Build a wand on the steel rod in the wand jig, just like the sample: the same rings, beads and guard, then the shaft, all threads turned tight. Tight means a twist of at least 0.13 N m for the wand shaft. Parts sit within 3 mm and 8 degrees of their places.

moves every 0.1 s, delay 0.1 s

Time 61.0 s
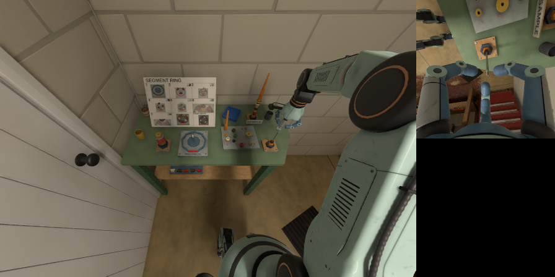C554 R590631361500600500568500573032t500476633i521512633m479512632e568529288

R456493483
R454503483
R454511487
R459521494
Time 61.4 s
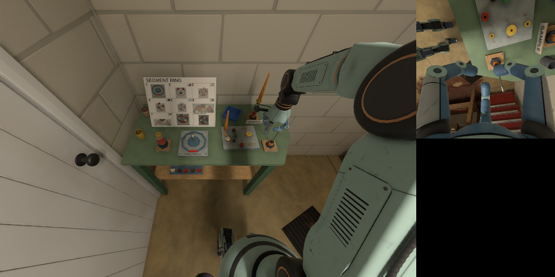C554 R571630355500600500568499573032t500476633i521512633m479512632e560522281

R467532502
R474541508
R479543511
R482542511
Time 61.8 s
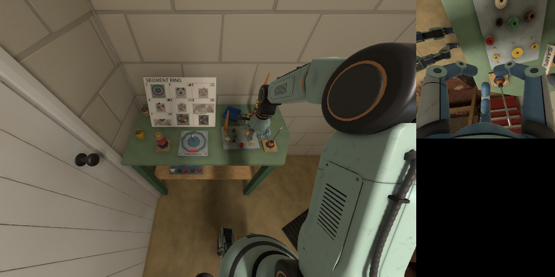C554 R557645356500600500568500573032t500476633i521512633m479512632e555526287

R484541511
R488534509
R493524505
R497514502
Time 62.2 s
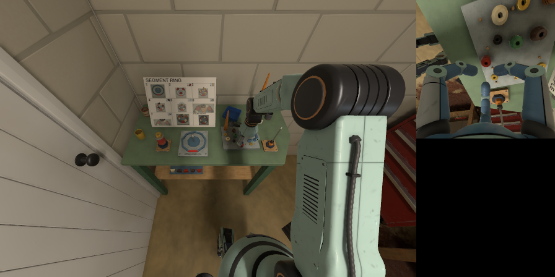C554 R551661360500600499568500573032t500476633i521512633m479512632e552537298

R500506500500500500500
hold
hold
hold
R500506500
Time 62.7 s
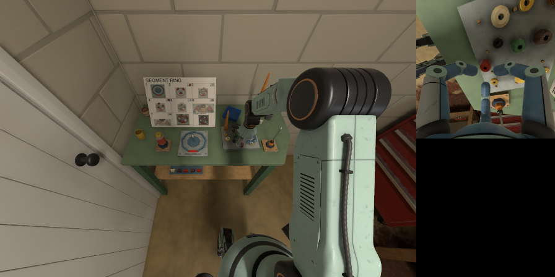C554 R550664361500600500568500573032t500476633i521512633m479512632e551539300

R499512500
R499516500
R500516500
R500514499
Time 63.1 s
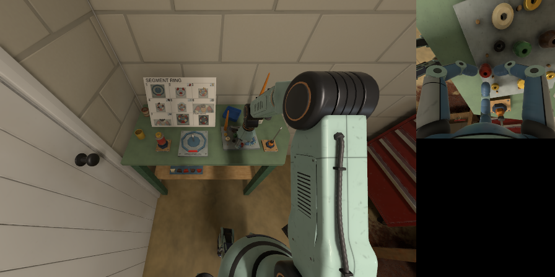C554 R550670361500600499568500573032t500476633i521512633m479512632e551543303

R500509500
R500505500
hold
hold
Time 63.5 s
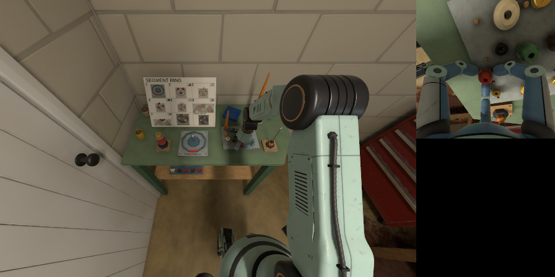C554 R550673361500600500568500573032t500476633i521512633m479512632e551545304

hold
Rt500506500i495497500m504498500
hold
Rm504497500
Rt500504500i495497500m504497500
Ri495497500m504497500
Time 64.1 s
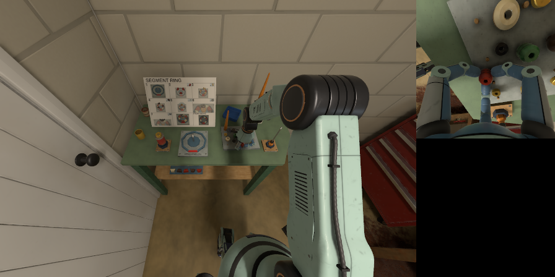C554 R550673361500600500568500573022t500481633i517509633m483510632e551544304

Rt500499499i498499498m502499499
Rt500501498i496498496m504498497
Rt500502497i495497495m505497496
R500496500
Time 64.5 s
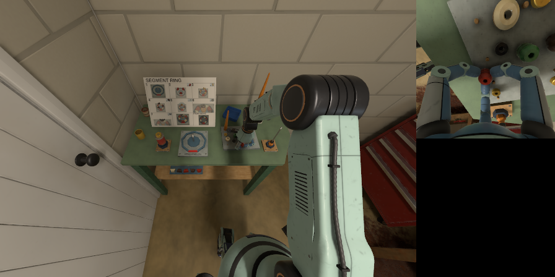C554 R550673361500600500568500573020t500481632i515508633m484509633e551544304

R500488500m504498497
R501479500i496498498
R503469500
R510463500
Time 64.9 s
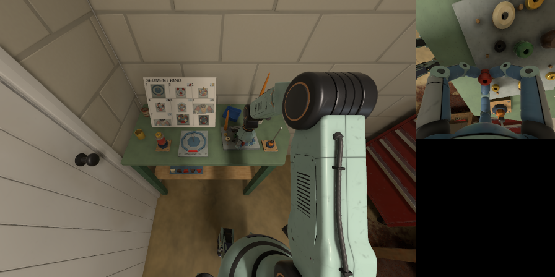C554 R550668361500600500568500573019t500482632i515508632m484509632e551541301

R518460501
R525459502
R529458502
R530459502
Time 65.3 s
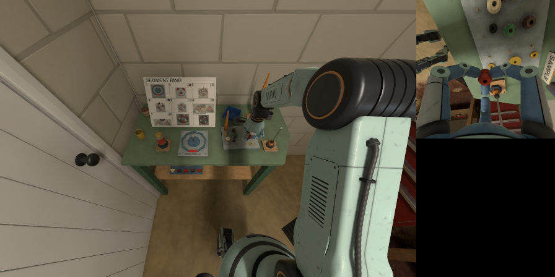C554 R558650361500600500568500573019t500482632i515508632m484509631e555532294

R532459502
R535463502
R537469502
R540478502
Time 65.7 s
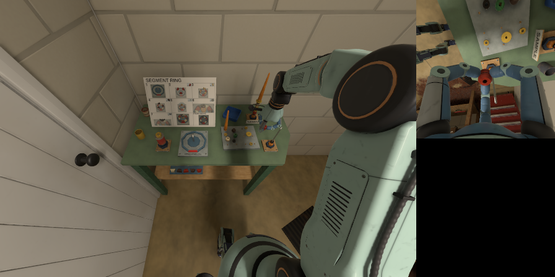C554 R572632362500600500568500573019t500482632i515508632m484509631e560527287

R543487503
R537495503
R527498501
R515500501
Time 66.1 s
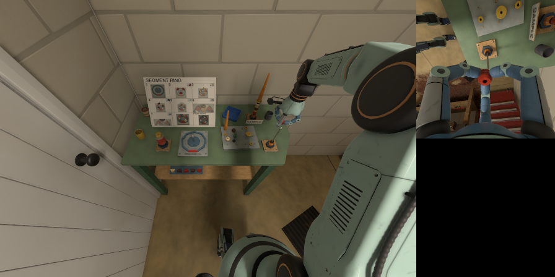C554 R590625362500600499568501573019t500482632i515508632m484509631e567528286

R506500500
hold
R500500500
hold
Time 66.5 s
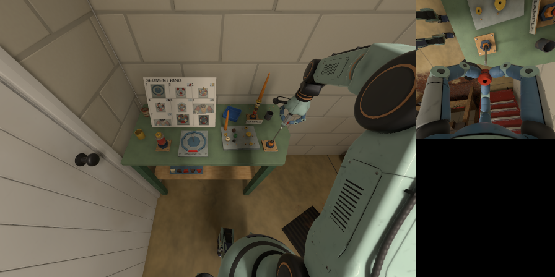C554 R594625362500600499568500573019t500482632i515508632m484509631e569528287

R499503500
R498509501
R499513501
R499513501501500500500
R499511501
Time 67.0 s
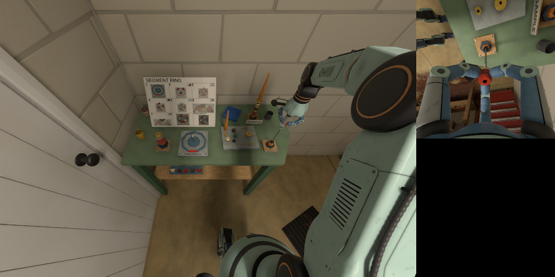C554 R593629363500600499568500573019t500482632i515508632m484509631e569529288

R500510500
R500512500
R500514500
R500519500
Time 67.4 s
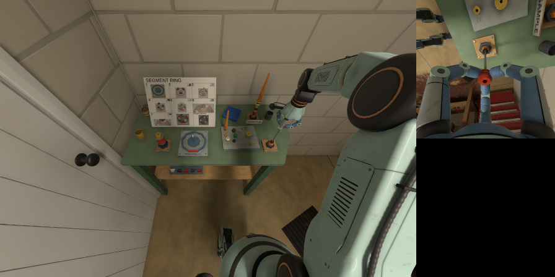C554 R593634363500600500568500573019t500482632i515508632m484509631e569531289

R500526500
R500531501
R500532500
R500528500
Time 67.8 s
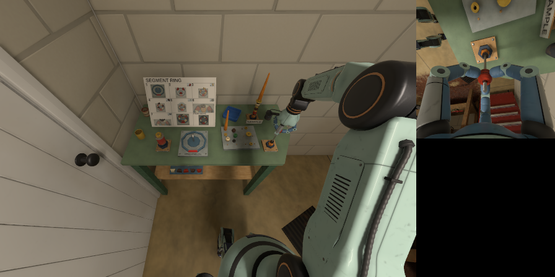C554 R593645363500600500568500573019t500482632i515508632m484509631e570535293

R500520500
R500511500
R500504500
Ri496497498m503497498
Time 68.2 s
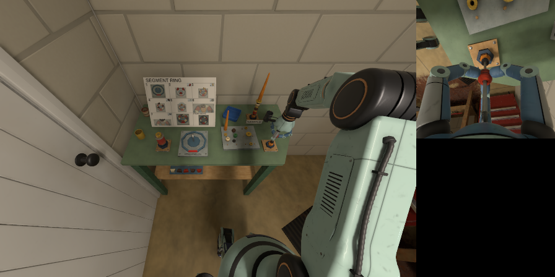C554 R593654363500600500568500573019t500482632i515508632m484509631e571539297

hold
hold
Rt500501500i498499499m502499499
Rt500501500i500501500m500501500
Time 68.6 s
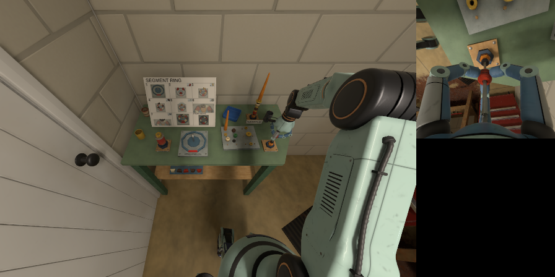C554 R593654363500600500568500573019t500481632i515507632m484508631e571539297

Rt500498500i502501500m498502500
Ri502501500
hold
Ri502501500
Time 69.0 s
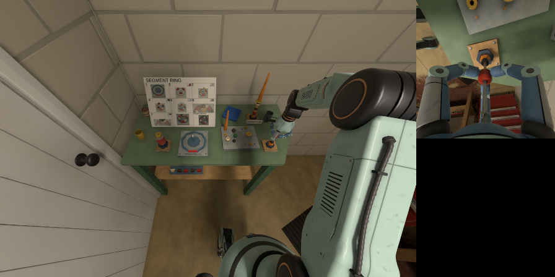C554 R593654363500600500568500573024t500479632i517508632m482510632e571539297

R500496500t500499500i502502500
R500488500m499501501
R500478500t500499501
R500467500
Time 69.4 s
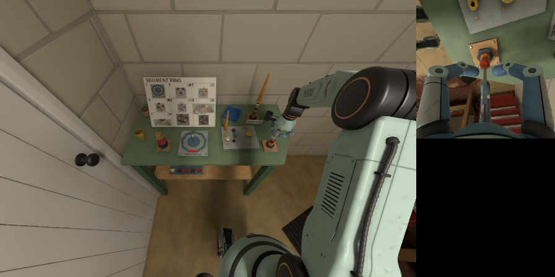C554 R593651363500600500568500573026t500479632i519510632m482510632e571538296

R499460500
R498458502
R491465510499499500500
R479476522
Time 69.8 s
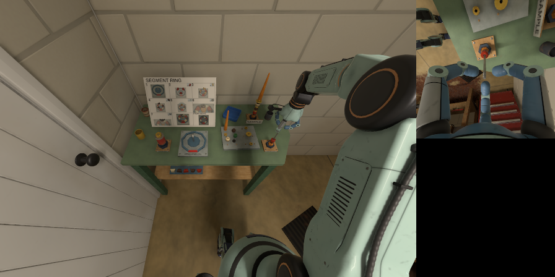C554 R592633364500600501568499573027t500478633i519510632m481511632e569531290

R471495530499498500500
R468513532500498500500
R470528530500498500500
R473536528501498500500
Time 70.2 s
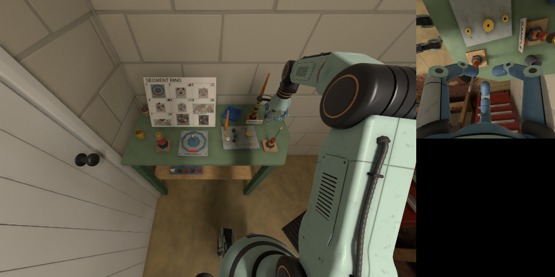C554 R580633376500600499566500575027t500478633i519510632m481511632e565537296

R475539526501498501500
R476539524501498501500
R477539524501498500500
R477538523
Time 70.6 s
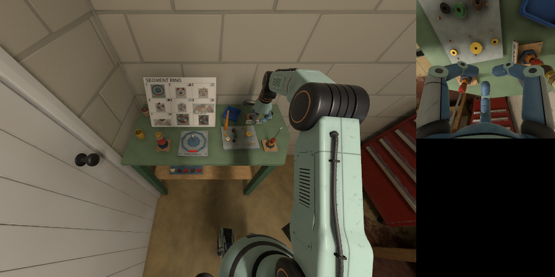C554 R569650388500600499564500577027t500478633i519510632m481511632e561551307

R483531517
R491524509
R497515504
hold
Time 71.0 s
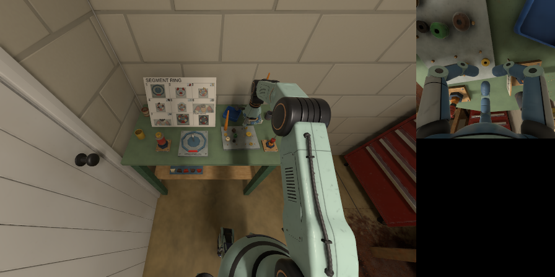C554 R563663394500600500564500577027t500478633i519510632m481511632e557565314

hold
hold
R500500500
R500504500
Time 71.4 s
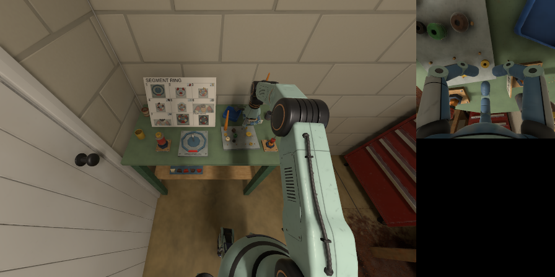C554 R563664395500600500564500577027t500478633i519510632m481511632e557566315

R500512499
R500519499
R500521500
R500519500
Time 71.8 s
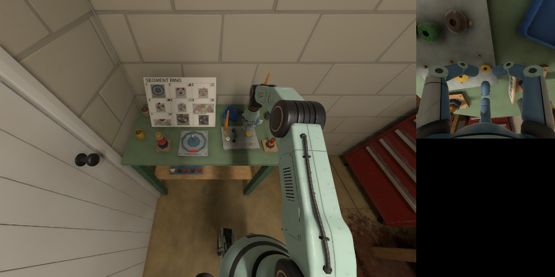C554 R563671394500600500563500577027t500478633i519510632m481511632e557570316

R500514500
R500509500
hold
hold
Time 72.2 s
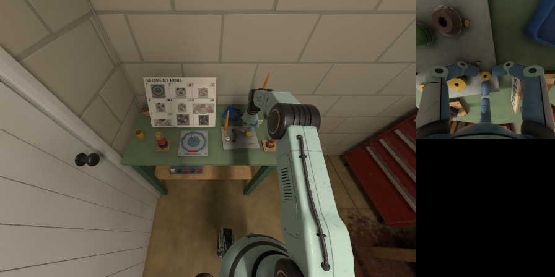C554 R563674395500600500563500577027t500478632i519510632m481511632e557572317

Rt500505500i496498500m504498500
hold
hold
Rt500503500i496498500m504498500
Rt500503501i496498501m504498501
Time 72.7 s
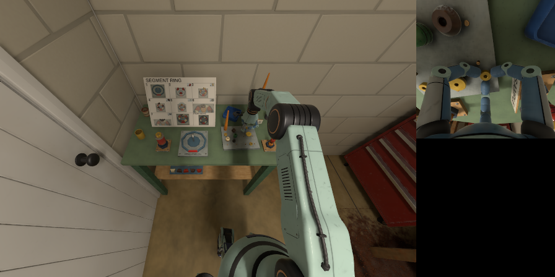C554 R563674394500600500563500577020t500482632i516509632m484509632e557572317

hold
Rt500499500i499500500m500500501
Rt500501498i497499497m503499497
Rt500502497i495498496m505498496
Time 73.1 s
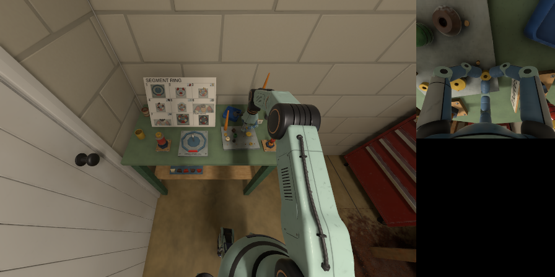C554 R563674395500600500563500577017t500484633i514508633m486508633e557572317

hold
R500498500t500503499i496498498m504498498
R500490500
R500478499m503498499
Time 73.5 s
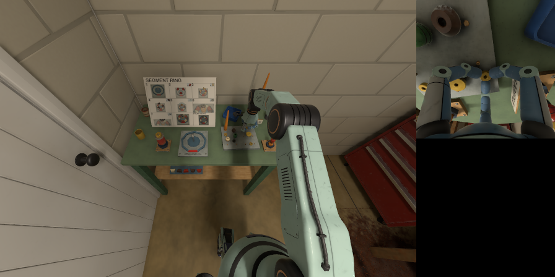C554 R563674394500600500563500577015t500484631i514508631m487508631e557572317

R502468497
R507463492
R513461486
R518459482
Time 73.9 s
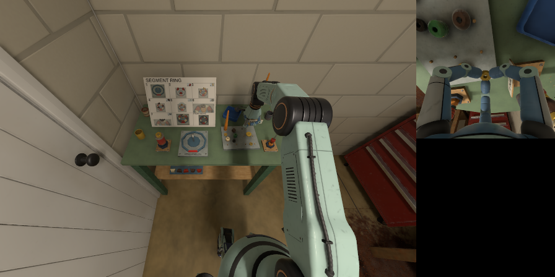C554 R564662393500600501563499577015t500484632i513508632m486508632e558563313

R521459479
R522458478
R523458477
R524463476
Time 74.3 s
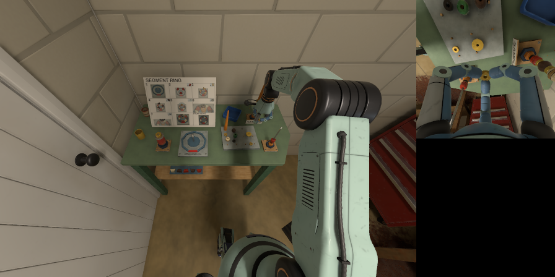C554 R573643384500600501563499577015t500484632i513508632m486508632e561546304

R527468473
R530477470
R531486469
R526494474
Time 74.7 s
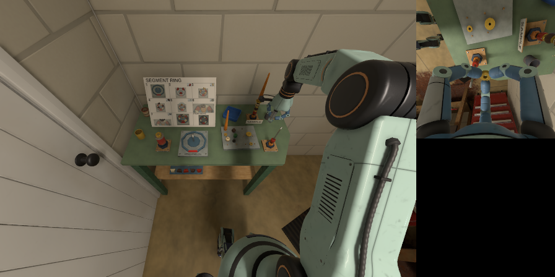C554 R585629372500600501563499577015t500484632i513508632m486508632e566533293

R519498481
R511500490
R504500496
Ri497498499m504497498
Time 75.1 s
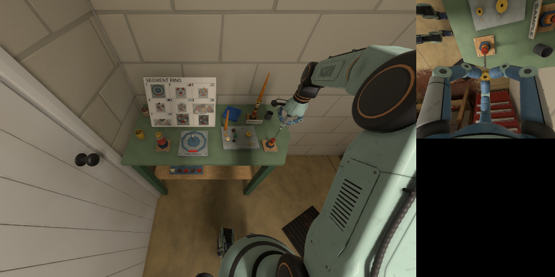C554 R593628363500600501563500577015t500484632i513508632m486508632e569529287

hold
hold
R500506501
R500511501
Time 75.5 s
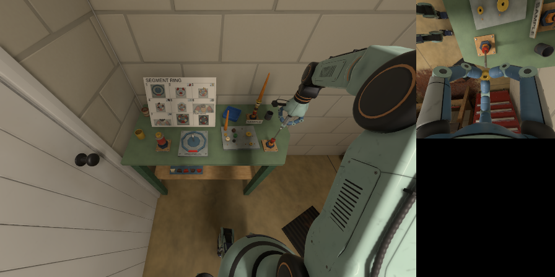C554 R593628362500600500563500577015t500484632i514507632m487507632e569529287

R500513500
R500511500
R500510500
R500509500
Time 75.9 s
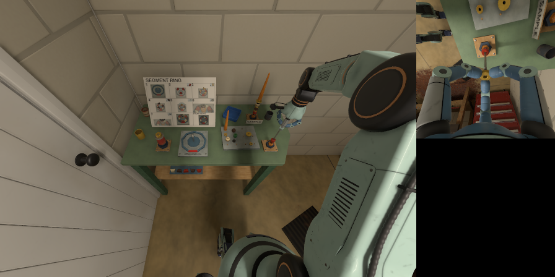C554 R593633363500600500563500577015t500484632i514507632m487507632e569531289

R500511500
R500515500
R500522500
R500528500
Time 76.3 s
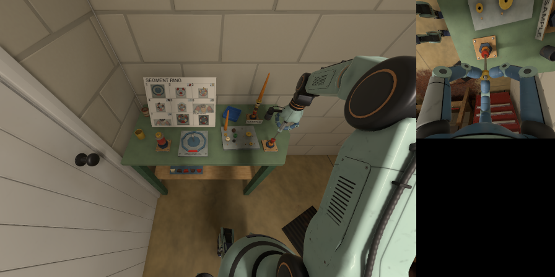C554 R593638363500600500563500577015t500484632i514507632m487507632e570532291

R500530500
R500528500
R500521500t500502499i496497497m504498497
R500514500
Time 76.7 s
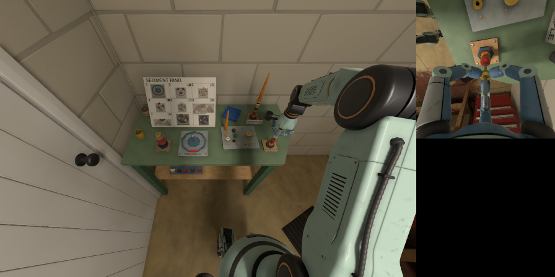C554 R593651363500600500563500577015t500484632i514507632m487507632e571537295

R500506500
hold
hold
Rt500501499i498499499m502499499
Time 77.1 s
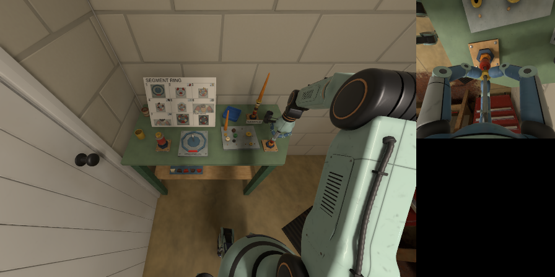C554 R593654363500600500563500577015t500484632i514507632m487507631e571539297

Rt500501500i499500500m501500500
Rt500498500i502501500m498501500
Rt500496500i504502500m496502500
Rt500491501i508505500m492504500
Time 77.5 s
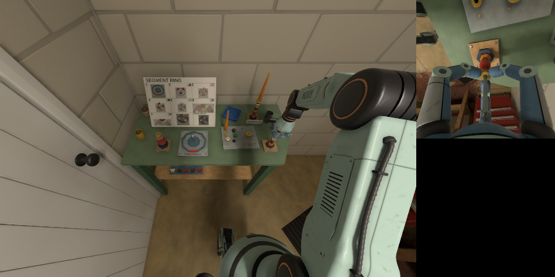C554 R593654363500600500563500577016t500483632i515507633m487508632e571539297

Rt500492500m492504500
Rt500495500i504504500m495503501
Rt500499500
hold
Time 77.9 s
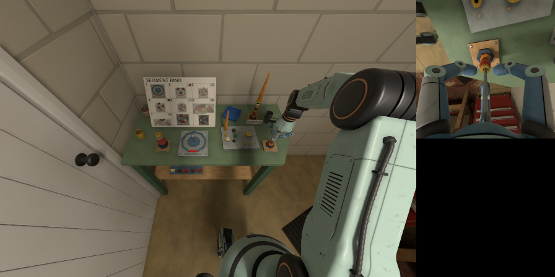C554 R593654363500600500563500577033t500474633i522512633m479512632e571539297

hold
R500496500
R500489500
R500478500
R500467500
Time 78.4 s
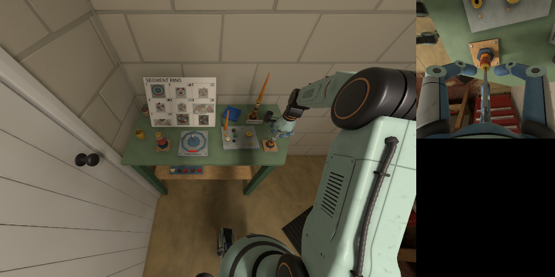C554 R593652363500600500563500577034t500475633i522513632m479512633e571538296

R499461500
R498458501
R489465505500498501500
R474475512500496501500
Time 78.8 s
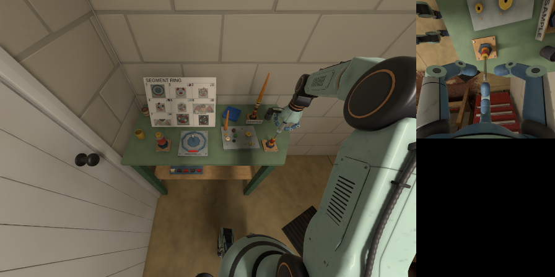C554 R593636363500600500563500577034t500475633i522513632m479512633e569531290

R463492518500496501500
R459507520500495502500
R459520519500495502500
R460527519501495502500
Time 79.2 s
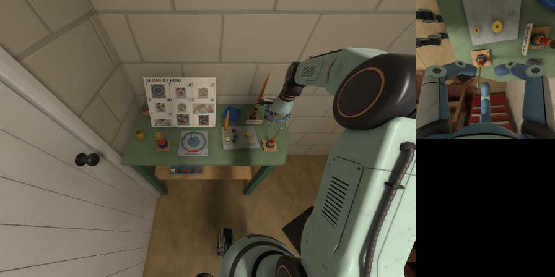C554 R579631370498600501558501581034t500475633i522513632m479512633e564532292

R462530518501495502500
R462531517501495502500
R463531517502495502500
R463532517502495502500
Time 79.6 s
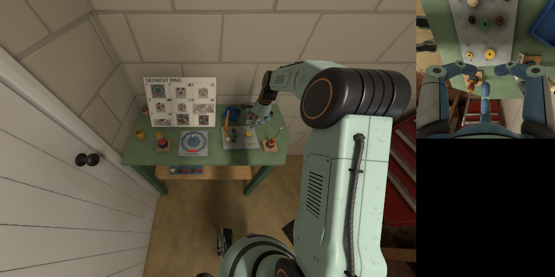C554 R561644378496600501552501585034t500475633i522513632m479512633e557541301

R465530517501495502500
R466528516
R474525512
R485521506
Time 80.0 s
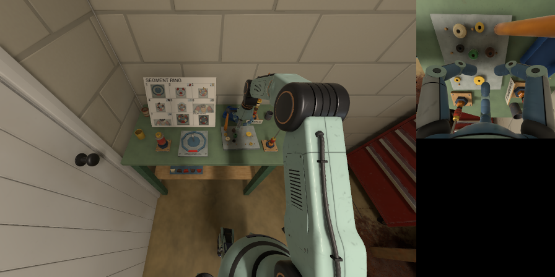C554 R544658386494600501546502589034t500475633i522513632m479512633e549555310

R494513502
R499505501
hold
hold
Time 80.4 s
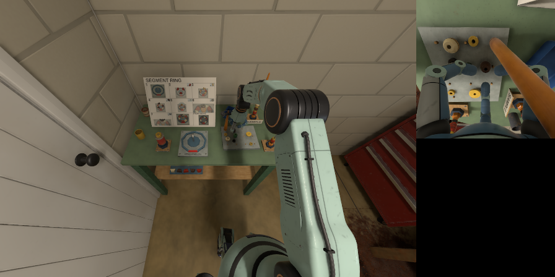C554 R541663388493600502546501589034t500475633i522513632m479512633e549557311

hold
R500506500
R500513500
R501517500
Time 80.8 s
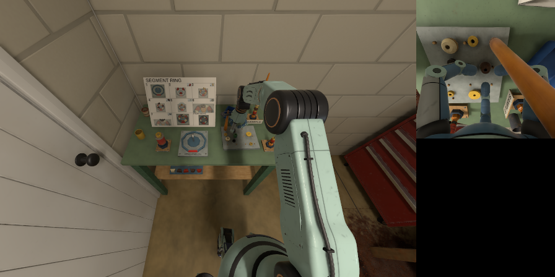C554 R542665388493600502546501589034t500475633i522513632m479512633e549558311

R501518501
R500516500
R500511500
hold
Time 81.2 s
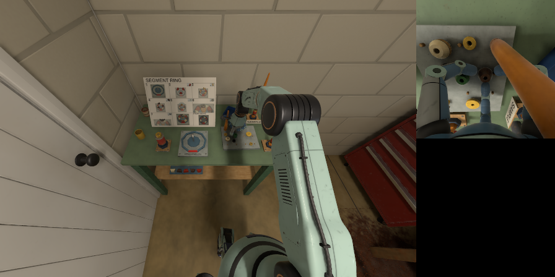C554 R542672388493600502546501589034t500475633i522513632m479512633e549562313

R500501500
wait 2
Rt500506500i496498500m504498500
hold
Rt500506500i496498500m504498500
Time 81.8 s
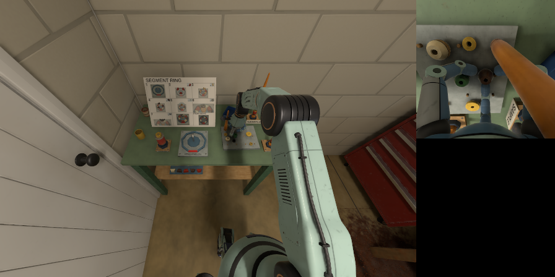C554 R542673388493600502546501589032t500476633i521512632m479512633e549563314

Rt500504500i496498500m504497500
Rt500499500i500499500m501500500
Rt500500498i497498498m503498498
Rt500502497i495497496m506497496
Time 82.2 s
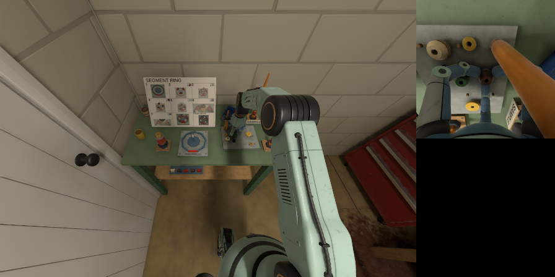C554 R542673388493600502546501589024t500481634i518511633m482510633e549563314

Rm505497496
R500496500t500504498i495497497m505497497
R500489500i495498498
R501479499m505498498
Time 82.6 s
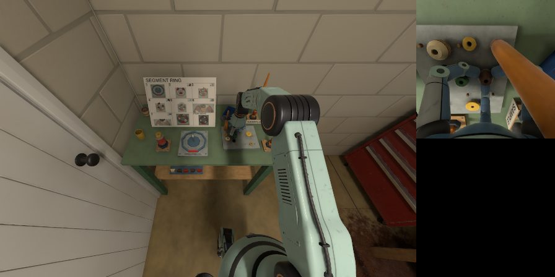C554 R542672388493600502546501589023t500480632i517510631m483509632e549562313

R503471498500499500500t500503499
R511465495i495497498
R521464490500500500500
R528464487
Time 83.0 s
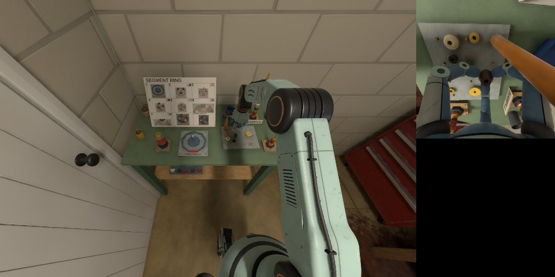C554 R544660387493600502545501589023t500481632i517510632m483509632e550554310

R533465485
R534466484
R534467484
R535467484
